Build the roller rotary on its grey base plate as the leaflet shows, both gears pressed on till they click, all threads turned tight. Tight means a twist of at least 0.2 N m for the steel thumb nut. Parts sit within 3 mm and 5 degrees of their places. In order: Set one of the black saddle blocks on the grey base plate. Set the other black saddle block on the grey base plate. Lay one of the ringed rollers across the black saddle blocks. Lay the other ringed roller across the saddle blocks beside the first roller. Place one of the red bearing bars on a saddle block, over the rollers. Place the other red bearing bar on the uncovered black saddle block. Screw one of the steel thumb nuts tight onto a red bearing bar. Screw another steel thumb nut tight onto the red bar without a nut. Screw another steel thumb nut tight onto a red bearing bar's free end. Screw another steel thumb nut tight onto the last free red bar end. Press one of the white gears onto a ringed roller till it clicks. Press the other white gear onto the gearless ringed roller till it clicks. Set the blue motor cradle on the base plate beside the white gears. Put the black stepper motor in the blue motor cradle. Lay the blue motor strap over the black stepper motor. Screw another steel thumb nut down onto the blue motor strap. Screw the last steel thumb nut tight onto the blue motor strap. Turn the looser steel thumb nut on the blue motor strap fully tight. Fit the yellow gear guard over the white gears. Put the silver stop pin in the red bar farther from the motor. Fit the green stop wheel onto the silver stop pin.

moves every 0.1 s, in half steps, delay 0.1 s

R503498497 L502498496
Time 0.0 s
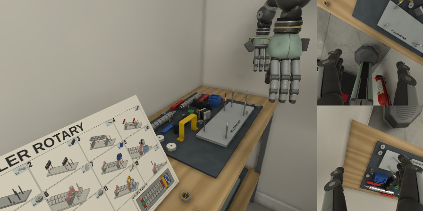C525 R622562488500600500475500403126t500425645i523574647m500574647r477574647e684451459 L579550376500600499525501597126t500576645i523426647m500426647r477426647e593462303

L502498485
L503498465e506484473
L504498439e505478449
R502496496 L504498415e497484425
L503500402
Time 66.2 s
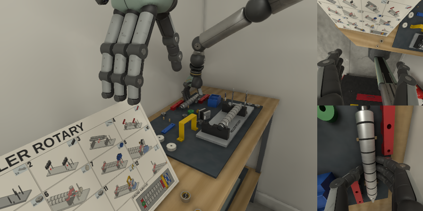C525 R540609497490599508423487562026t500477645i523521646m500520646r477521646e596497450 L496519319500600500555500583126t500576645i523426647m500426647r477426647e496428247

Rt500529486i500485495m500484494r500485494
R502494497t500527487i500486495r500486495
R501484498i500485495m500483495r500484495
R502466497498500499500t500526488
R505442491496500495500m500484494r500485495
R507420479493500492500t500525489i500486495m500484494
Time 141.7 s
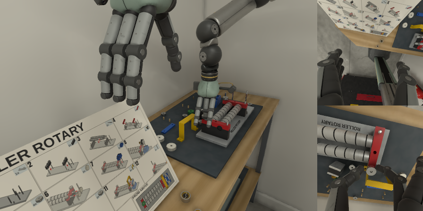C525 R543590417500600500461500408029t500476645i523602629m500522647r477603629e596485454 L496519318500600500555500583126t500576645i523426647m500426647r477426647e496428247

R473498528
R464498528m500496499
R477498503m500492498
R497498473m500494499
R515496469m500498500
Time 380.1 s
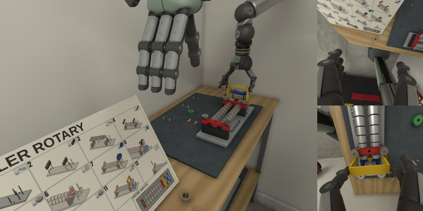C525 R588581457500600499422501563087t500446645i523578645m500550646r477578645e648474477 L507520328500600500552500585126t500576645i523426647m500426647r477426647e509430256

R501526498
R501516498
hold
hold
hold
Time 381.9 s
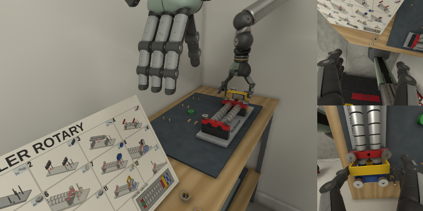C525 R587586457500600499422500563087t500446645i523578645m500550646r477578645e647476477 L507520328500600500552500585126t500576645i523426647m500426647r477426647e509430256

R504504498
R504504498
R503504499
R501506498
R501508498
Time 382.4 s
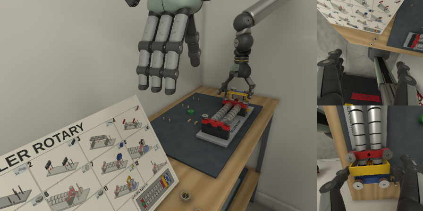C525 R587587457500600499422500563087t500446645i523578645m500550646r477578645e647476477 L507520328500600500552500585126t500576645i523426647m500426647r477426647e509430256

R501510498
R501510498
R501510498
R503510499
R503508499e488500500
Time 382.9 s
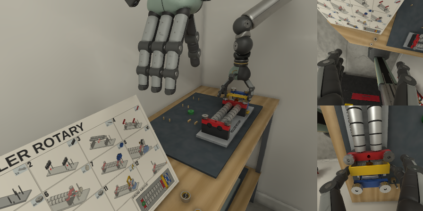C525 R587591457500600499422501563087t500446645i523578645m500550646r477578645e645478477 L507520328500600500552500585126t500576645i523426647m500426647r477426647e509430256

R501506498
hold
R502500497
hold
hold
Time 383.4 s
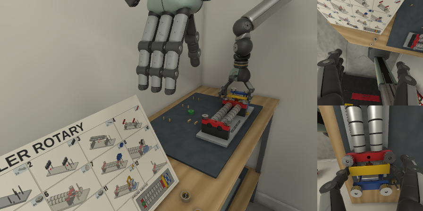C525 R587592457500600499422500563087t500446645i523578645m500550646r477578645e645478477 L507520328500600500552500585126t500576645i523426647m500426647r477426647e509430256

Rt500507500m500488500
Rt500501500m500498500
Rt500499500m500501500
hold
Rt500499500m500501500
hold
Rt500498501m500502500
Rt500498501
R501496498i500502499r500502499
R501490498t500497500i500512493m500504500r500513493
R501484498t500497499i500514492m500505500r500514492
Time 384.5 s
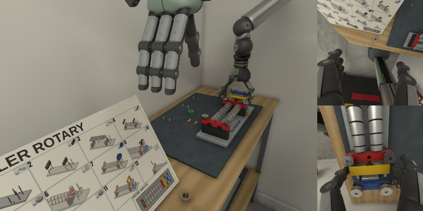C525 R587591457500600499422501563095t500442646i523579645m500554646r477579645e645477477 L507520328500600500552500585126t500576645i523426647m500426647r477426647e509430256

R501476498i500514492r500514492
R502468501i500511492r500513491
R502462504i500510493r500511492
R501456510t500498500i500509493m500496500r500508493
R501452522t500502500m500493500
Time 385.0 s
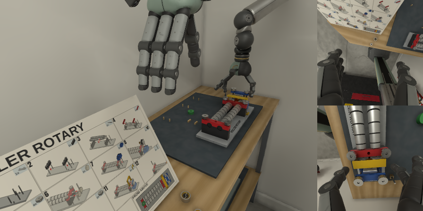C525 R587582458500600499422500563102t500438645i523600631m500558646r477601631e648474477 L507520328500600500552500585126t500576645i523426647m500426647r477426647e509430256

R503452534501500498500t500506500m500490500
R502458543t500509500m500489500
R501468552t500511500m500488500
R501478559t500510500m500488500
R503486560t500508500m500488500e502486501
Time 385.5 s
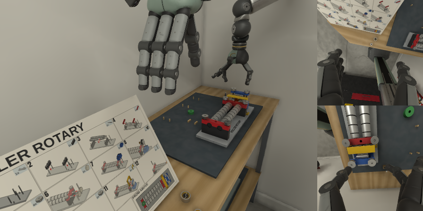C525 R588573469501600500422501563079t500447645i523603629m500544646r477598633e652471477 L507520328500600500552500585126t500576645i523426647m500426647r477426647e509430256

R503494560t500507500m500488500e495490501
R502500562t500508500m500488500
R503508560t500509500m500488500
R503518556t500509500m500488500
R502528550t500510500m500488500
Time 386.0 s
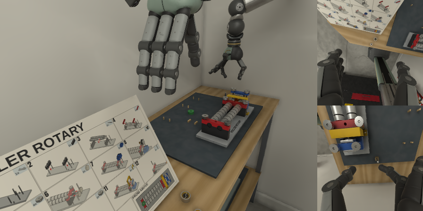C525 R588575488501600499422501563048t500459645i523603629m500525646r477598633e652470477 L507520328500600500552500585126t500576645i523426647m500426647r477426647e509430256

R502540543t500511500m500495500
R503550530503498499500t500512500m500495500
R502552520t500512500
R500550512502500501500t500512500m500498500
R500542507t500504500m500498500
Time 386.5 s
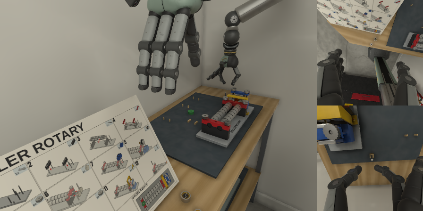C525 R588588496501600500422501562025t500474645i523603629m500517647r477598633e646475477 L507520328500600500552500585126t500576645i523426647m500426647r477426647e509430256

R502536504t500503499i500499501m500493498r500503497
R502528504t500502500i500499500m500500501r500504496
R501518503t500505500m500501500r500505496
R500512500i500501499
Rt500501499m500499499
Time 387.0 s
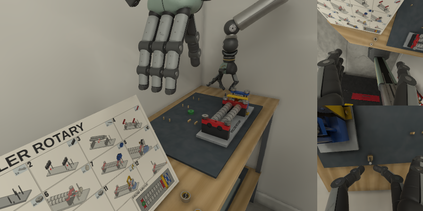C525 R588595497501600500422500562019t500478645i523599632m500515647r477599633e644478477 L507520328500600500552500585126t500576645i523426647m500426647r477426647e509430256

Rt500502500i500503498m500501500
Rt500502500i500503497
Ri500502498
R503504499
R501520498e485504498
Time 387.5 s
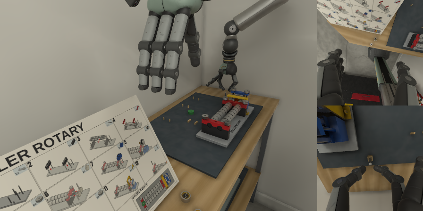C525 R588595497500600500422500562017t500481645i523602629m500516646r477602630e643478477 L507520328500600500552500585126t500576645i523426647m500426647r477426647e509430256

R500534496501500503500
R499538497
R501532498t500503500m500498500
Rt500505500m500496500
hold
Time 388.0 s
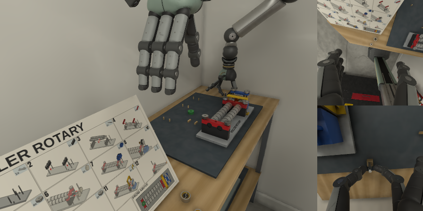C525 R588604497500600500422499562015t500483645i523602629m500515646r477602630e640482476 L507520328500600500552500585126t500576645i523426647m500426647r477426647e509430256

Rt500505500m500496500
R502498497t500505500m500496500
Rt500505500m500496500
Rt500502500m500498500
Rt500504498i500499501m500493497
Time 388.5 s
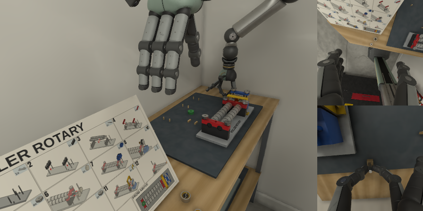C525 R588604497499600501422499562005t500489645i523602629m500511647r477602630e640482476 L507520328500600500552500585126t500576645i523426647m500426647r477426647e509430256

Rt500508496i500494505m500485493r500497502
Rt500513493m500479489r500494505
R501492498t500512494i500494505r500492506
R501480498t500512494i500494505r500494505
R500462496i500494505r500496503
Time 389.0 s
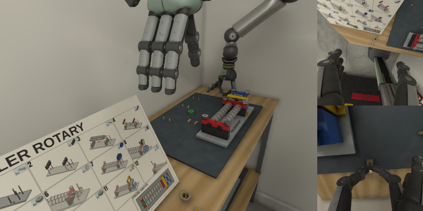C525 R588603497499600501422499562002t500490644i523596634m500510646r477592638e640482476 L507520328500600500552500585126t500576645i523426647m500426647r477426647e509430256

R497440489500498500500i500493505
R491424476500494500500r500499501
R480412455500490500500
R472410434498488499500i500497502r500499501e505464503
R466422416498486499500i500496502e491468504
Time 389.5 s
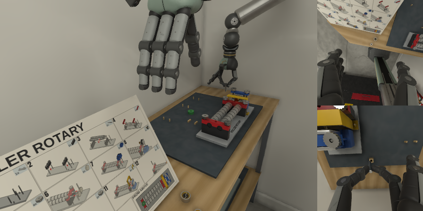C525 R585585491499600501419499558002t500490644i523589640m500510646r477589640e647475477 L507520328500600500552500585126t500576645i523426647m500426647r477426647e509430256

R460442403500482500500
R457466397501482498500
R454482395500482500500i500497502
R454494390498482499500i500496502
R453496389498480499500e421500494
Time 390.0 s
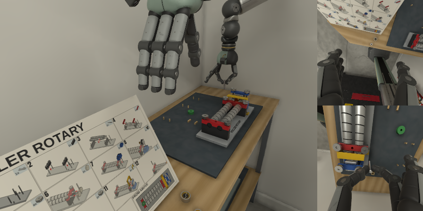C525 R574574464499600501410499544002t500490644i523584643m500510646r477588641e640470477 L506520328500600500552500585126t500576645i523426647m500426647r477426647e509430256

R454498388498480499500e413504489
R454500390500480500500e412508484
R455500389499480502500i500498501e402506476
R454502390499482502500e402510469
R456506391500484500500e400518460
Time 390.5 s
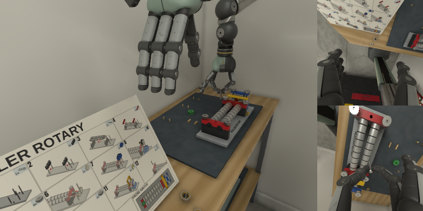C525 R559574432499600501403499525002t500490644i523580645m500510646r477588641e612472472 L506521328500600500552500585126t500576645i523426647m500426647r477426647e509430256

R457512394499486502500e403516455
R464528408500488500500
R468530425500490500500
R480528448497492501500
R493522473
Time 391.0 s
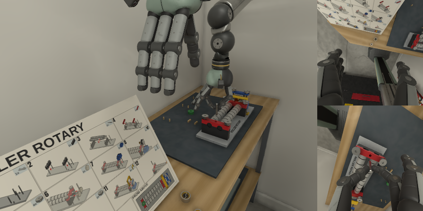C525 R550580410500600501401500515002t500490644i523579645m500510646r477588641e593477462 L506520328500600500552500585126t500576645i523426647m500426647r477426647e509430256

R501510491
R503502499
hold
R502498501502500501500
hold
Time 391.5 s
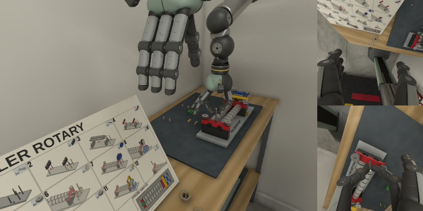C525 R549582408499600500401499514002t500490644i523579645m500510646r477588641e591480460 L506520328500600500552500585126t500576645i523426647m500426647r477426647e509430256

R503498499
R504500500
R507506504503500507500
R509508505504500509500
R508506502
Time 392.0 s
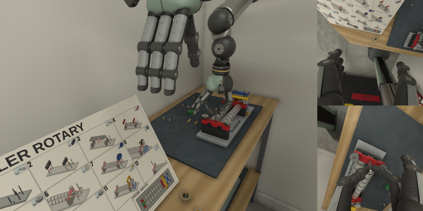C525 R549583409496600502401496514002t500490644i523579645m500510646r477588641e591480460 L506520328500600500552499585126t500576645i523426647m500426647r477426647e509430256

R503504502
hold
hold
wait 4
R504498500
hold
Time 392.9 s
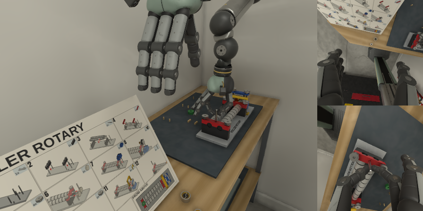C525 R550584409495600502401495514002t500490644i523579645m500510646r477588641e592481461 L506520328500600500552500585126t500576645i523426647m500426647r477426647e509430256

hold
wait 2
R503500499499500502500
hold
R503500499
R502500501
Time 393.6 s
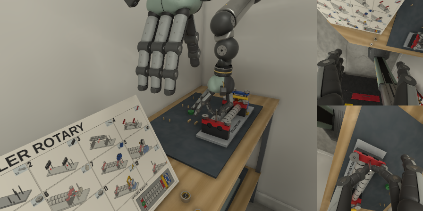C525 R550584409494600502401494514002t500490644i523579645m500510646r477588641e593481461 L506520328500600500552499585126t500576645i523426647m500426647r477426647e509430256

R502502501
R503502499
R503502499
R503502499
R502502501
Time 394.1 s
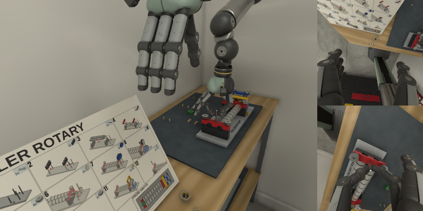C525 R550585409494600502401494514002t500490644i523579645m500510646r477588641e593482461 L506520328500600500552499585126t500576645i523426647m500426647r477426647e509430256

R502502501
R503504499
R503508499
R503510499
R503510499
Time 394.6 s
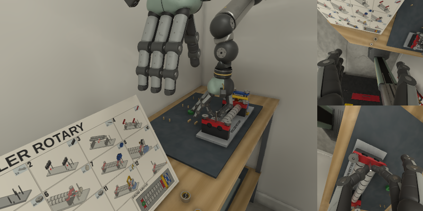C525 R550587409495600502401494514002t500490644i523579645m500510646r477588641e592483461 L506520328500600500552500585126t500576645i523426647m500426647r477426647e509430256

R503510499
R503510499
R503508499
R502504501
hold
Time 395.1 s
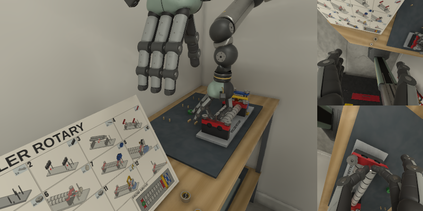C525 R550590409494600502401494514002t500490644i523579645m500510646r477588641e592485460 L506520328500600500552500585126t500576645i523426647m500426647r477426647e509430256

hold
Rt500511496
Rt500505498m500490496r500501500
Rt500500499m500500501
Rt500499500m500501500
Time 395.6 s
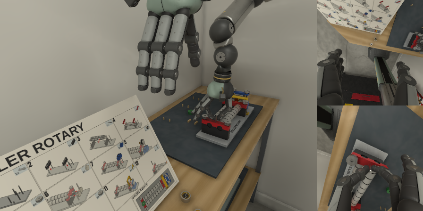C525 R550589409494600502401494514002t500490644i523579645m500510646r477588641e592485460 L506520328500600500552499585126t500576645i523426647m500426647r477426647e509430256

hold
Rt500499500m500500499
Rt500498500m500501500
Rt500496500m500503500
hold
